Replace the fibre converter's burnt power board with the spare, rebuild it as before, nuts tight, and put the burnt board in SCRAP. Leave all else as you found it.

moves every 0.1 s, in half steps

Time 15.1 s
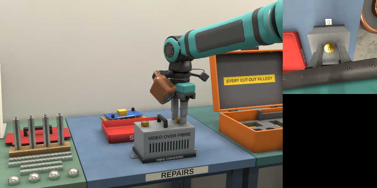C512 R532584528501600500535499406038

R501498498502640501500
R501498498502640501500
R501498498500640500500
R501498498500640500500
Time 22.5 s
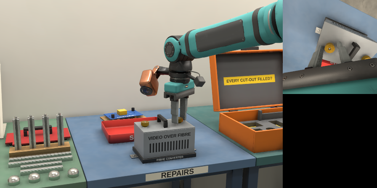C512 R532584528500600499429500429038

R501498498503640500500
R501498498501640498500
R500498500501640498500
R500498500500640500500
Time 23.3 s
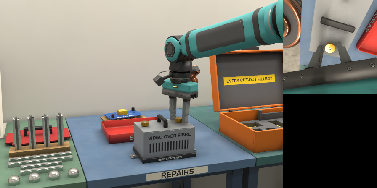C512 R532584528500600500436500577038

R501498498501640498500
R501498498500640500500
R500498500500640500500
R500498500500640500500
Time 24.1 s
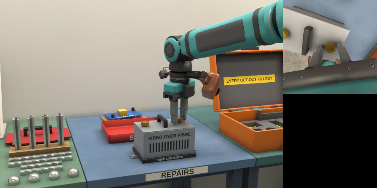C512 R532584528500600500569500572038

hold
R501498498500500500500
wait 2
R501498498500454500462
R501498498500408500500
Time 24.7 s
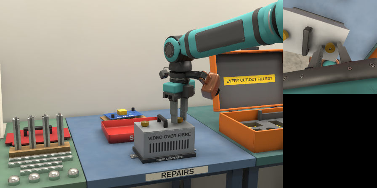C512 R532584528500600500566500575030

R501498498500372500500
R501498498500362500500
R501498498500360500500
R501498498500360500500
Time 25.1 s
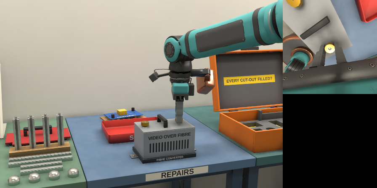C512 R532584528500600500494500600024

R501498498500360500500
R501498498500360500500
R501498498500360500500
R501498498500360500500
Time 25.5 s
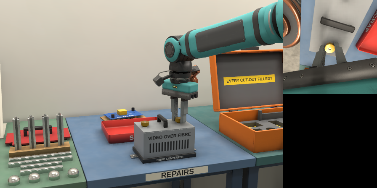C512 R532584528500600500422500563024

R501498498500360500500
R501498498500360500500
R501498498500360500500
R501498498500360500500
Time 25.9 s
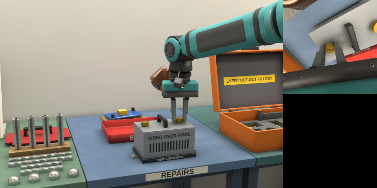C512 R532584528500600500400500495024

R501498498498360499500
R501498498498358499500
R501498498500358500500
R498498499500360500500
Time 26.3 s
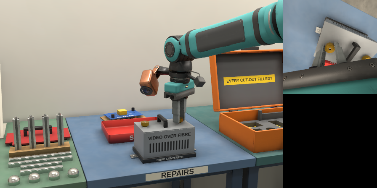C512 R532584528500600500446500416024

R500498497500360500500
R500498497500360500500
R500498497500360500500
R501498498500360500500
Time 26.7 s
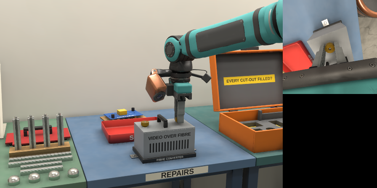C512 R532584528500600500526500403024

R500498497500360500500
R500498497500360500500
R500498497500360500500
R500498497500360500500
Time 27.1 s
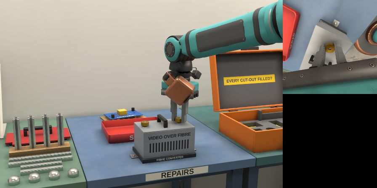C512 R532584528500600500589500454024

R500498497500360500500
R500498497500368500500
R500498497500406500500
R500498497500450500500
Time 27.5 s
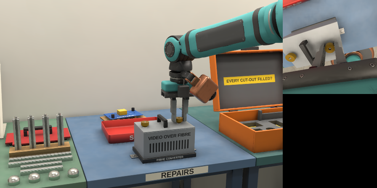C512 R532584528500600500596500528024

hold
hold
hold
R500498497500548500514
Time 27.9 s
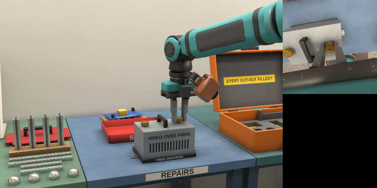C512 R532584528500600500594500535024

R500498497500594500500
R501498498500630500500
R501498498500638500500
R501498498500640500500
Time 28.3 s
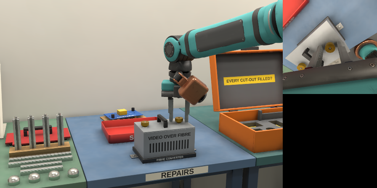C512 R532584528500600500596500473038

R501498498500640500500
R501498498500640500500
R501498498502640501500
R501498498502640501500
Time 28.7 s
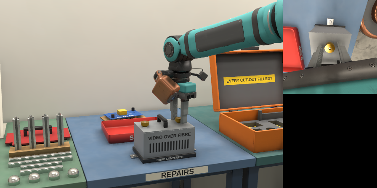C512 R532584528501600500545499411038

R501498498502640501500
R501498498500640500500
R501498498500640500500
R501498498502640501500
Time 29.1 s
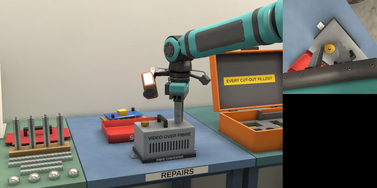C512 R532584528500600499464500407038

R501498498502640501500
R501498498502640501500
R501498498500640500500
R501498498501640498500
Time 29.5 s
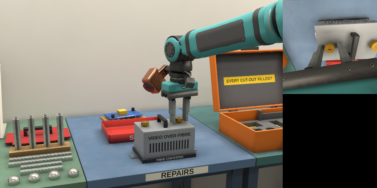C512 R532584528500600500407499464038

R501498498501640498500
R501498498501640498500
R501498498500640500500
R501498498500640500500
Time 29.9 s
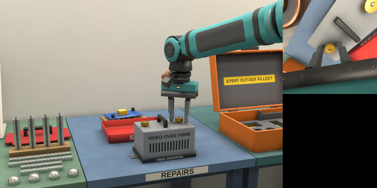C512 R532584528500600500411500545038

R501498498500640500500
R501498498501640498500
R501498498501640498500
R500498500500640500500
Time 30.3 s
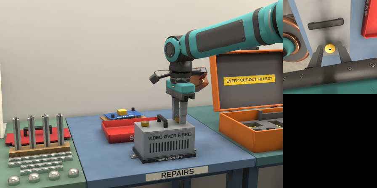C512 R532584528500600500473500596038

R500498500500640500500
R501498498500640500500
R500498497500632500500
R500498497500594500500
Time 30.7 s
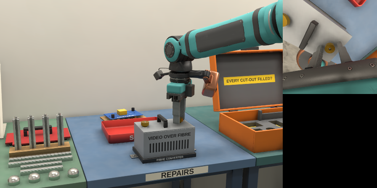C512 R532584528500600500553500585038

hold
hold
hold
hold
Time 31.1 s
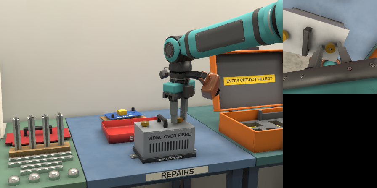C512 R532584528500600500570500572038

R501498498500454500462
R501498498500408500500
R501498498500372500500
R501498498500362500500
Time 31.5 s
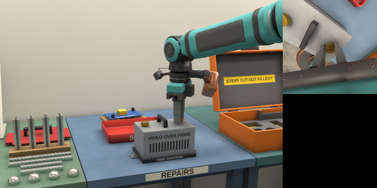C512 R532584528500600500535500594024

R501498498500360500500
R501498498500360500500
R501498498500360500500
R501498498500360500500
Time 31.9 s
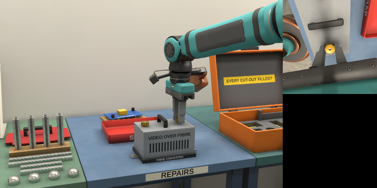C512 R532584528500600500454500589024

R501498498500360500500
R501498498500360500500
R501498498500360500500
R501498498500360500500
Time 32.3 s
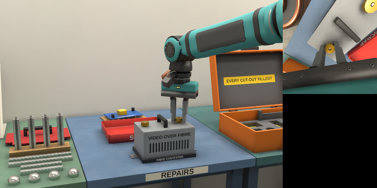C512 R532584528500600500403500526024

R500498500500360500500
R500498500500360500500
R500498500500360500500
R500498500500358500500
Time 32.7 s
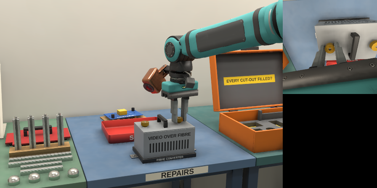C512 R532584528500600500416500446024

R500498500500358500500
R500498500500360500500
R498498499500360500500
R498498499500360500500
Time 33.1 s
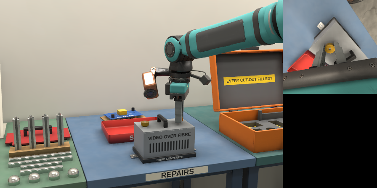C512 R532584528500600500484500401024

R498496499500360500500
R498496499500360500500
R500496497500360500500
R500496497500360500500
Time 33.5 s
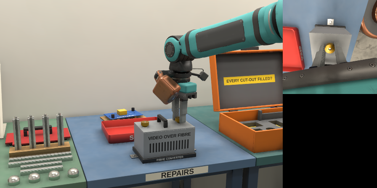C512 R532584528500600500563500422024

R500496497500360500500
R500496497500360500500
R500496497500360500500
R500496497500368500500
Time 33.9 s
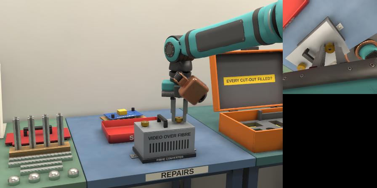C512 R532584528500600500599500484024

R500496497500406500500
R500496497500450500500
hold
hold
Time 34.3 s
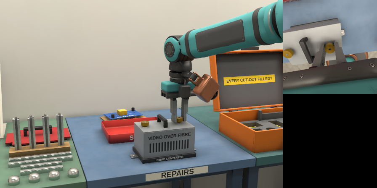C512 R532584528500600500594500535024

hold
R500496497500548500514
R500496497500594500500
R501498498500630500500
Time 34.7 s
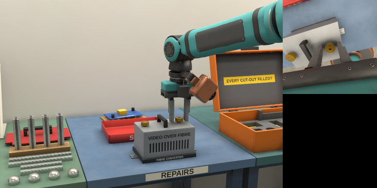C512 R532584528500600500599500514038

R501498498500638500500
R501498498500640500500
R501498498500640500500
R501498498502640501500
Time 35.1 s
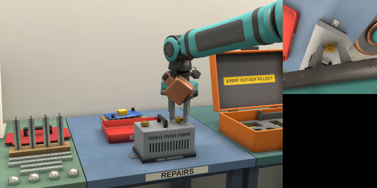C512 R532584528501600500577499437038

R503498500502640501500
R501498498502640501500
R501498498502640501500
R501498498502640501500
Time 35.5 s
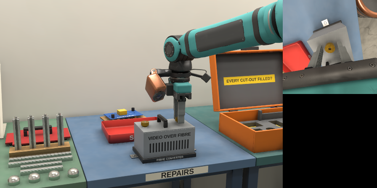C512 R532584528500600500505500400038

R501498498502640501500
R501498498500640500500
R501498498500634500500
R501498498500594500500
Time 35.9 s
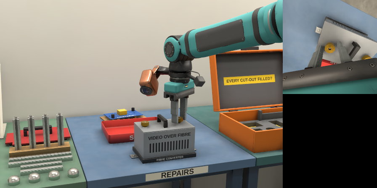C512 R532584528500600500430500429038

R501498498502550501500
hold
hold
hold
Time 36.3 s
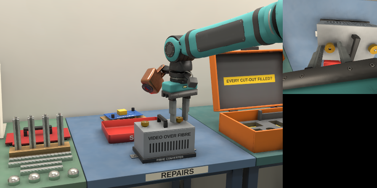C512 R532584528500600500416500446038

R501496498500452500462
R501496498500406500500
R501496498500370500500
R501496498500362500500
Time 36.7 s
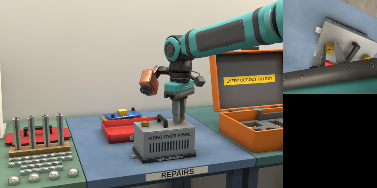C512 R532584528500600500446500416023

R501494498500360500500
R501494498500360500500
R501494498500360500500
R501492498500360500500
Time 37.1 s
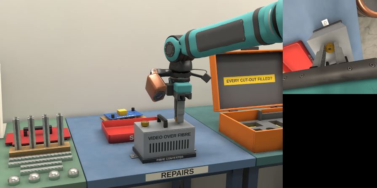C512 R532584528500600500525500403023

R501492498500360500500
R501492498500360500500
R501492498500360500500
R501490498500360500500
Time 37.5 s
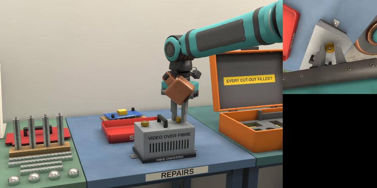C512 R532584528500600500589500454023

R501490498500360500500
R501490498500368500500
R501490498500406500500
R502496501500450500500
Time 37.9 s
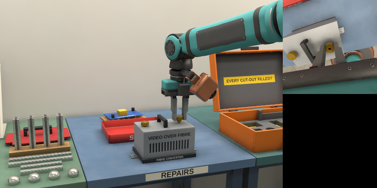C512 R532583528500600500596500528023

hold
R501498498
hold
R501494498501502498500
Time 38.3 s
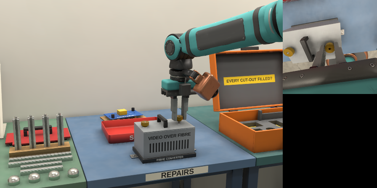C512 R532583528500600500594500535023

R503478500500512500500
R506462502500528500500
R522462511500562500500
R542474522501596498500
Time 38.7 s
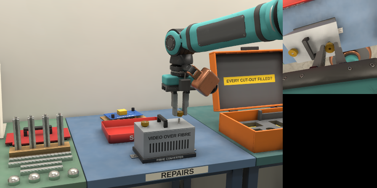C512 R533578529500600500598500520023

R555494528500618500500
R560508531500626500500
R561518530500628500500
R560524531500630500500
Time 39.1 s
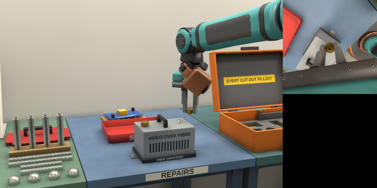C512 R543579534500600499587500450023

R558530530501630498500
R557532529501630498500
R554538526501630498500
R549542525502630501500
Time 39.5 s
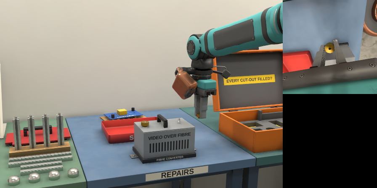C512 R552585539500600499527499404023

R540552520502628501500
R534558515503628500500
R521564509501628498500
R513566503501630498500
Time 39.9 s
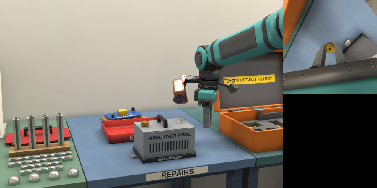C512 R558595543500600500453500412023

R504568501500630500500
R501566498500622500500
R501558498503588500500
R500544497503548500500
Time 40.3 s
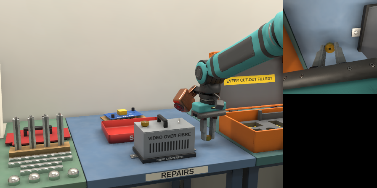C512 R559607543500600499407500464023

R500526497
R500510497500504500521
hold
hold
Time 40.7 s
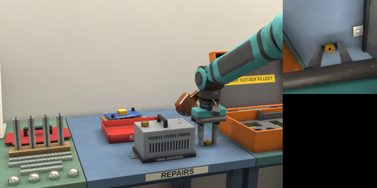C512 R559610543500600500404500471044

hold
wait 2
R501482498
R501462498
R501424498
